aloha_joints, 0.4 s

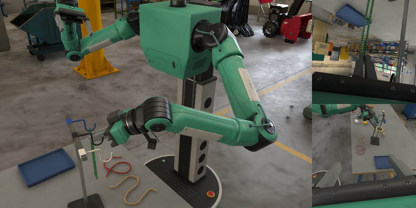R joints 53 42 -13 126 -79 87 -24, 472 -157 1282, 22 82 -53, 96 -8 28, 110. L joints 35 49 -22 101 -90 60 -33, 669 273 1083, 51 -71 -48, 81 58 0, 4. Torso joints 694. Camera 967 862 1530, -59 -65 -47, -74 67 1
[0.612, 0.855, -0.375, 1.758, -1.575, 1.040, -0.567, 0.04, 0.929, 0.738, -0.230, 2.199, -1.378, 1.516, -0.416, 1.00, 0.694]

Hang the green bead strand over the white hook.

[0.605, 0.862, -0.366, 1.756, -1.561, 1.041, -0.586, 0.00, 0.930, 0.738, -0.230, 2.199, -1.378, 1.516, -0.415, 1.00, 0.694]
